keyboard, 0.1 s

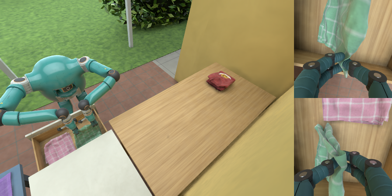R -510 970 480, 2 100 -2, -69 3 72, 0, tips 0 -13 144, 12 1 145, -12 3 145. L -397 969 544, 1 100 -3, -70 3 72, 0, tips 0 7 145, 12 -5 147, -12 -7 146. Base. Camera 1763, 2 76 65, 100 -2 0

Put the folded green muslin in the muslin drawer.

R> a3 f7 w5 q1 L> a5 f6 w6 q1
